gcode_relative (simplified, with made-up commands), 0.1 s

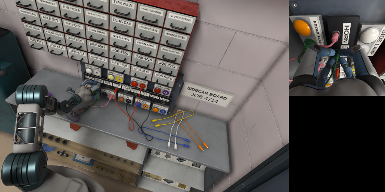R 671 217 838, 98 -21 -7, -10 -71 70, 24, tips 0 -20 151, 18 0 154, 0 23 158, -23 0 157. Base. Camera -96 -232 1644, 70 12 -70, 30 -94 14

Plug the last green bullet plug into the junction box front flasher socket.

G91 G1 X0.0 Y0.0 Z0.0 A0.0 B0.0 C0.0 S34.1
M100 (thumb) 0.0 1.4 1.9
M100 (index) 0.0 0.0 2.1
M100 (ring) 1.1 0.0 0.6
